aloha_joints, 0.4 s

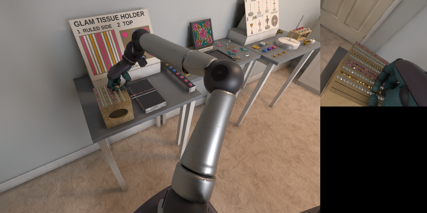R joints 55 49 73 72 -9 76 -73, 567 -36 131, 1 4 -100, 20 98 4, 0, tips 17 37 106, 18 57 108, 7 43 71, -10 40 63, -22 39 58. Torso joints 490. Base. Camera 10 108 578, 59 -38 -71, -54 -84 0
[0.966, 0.856, 1.276, 1.249, -0.159, 1.332, -1.275, 0.00, 0.017, 0.037, 0.106, 0.018, 0.057, 0.108, 0.007, 0.043, 0.071, -0.010, 0.040, 0.063, -0.022, 0.039, 0.058, 0.490, 0.000, 0.000, 0.000]

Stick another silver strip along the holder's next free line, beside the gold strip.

[0.929, 0.817, 1.235, 1.235, -0.214, 1.365, -1.258, 0.00, 0.017, 0.036, 0.107, 0.018, 0.058, 0.108, 0.007, 0.043, 0.074, -0.010, 0.040, 0.066, -0.021, 0.039, 0.060, 0.490, 0.000, 0.000, 0.000]
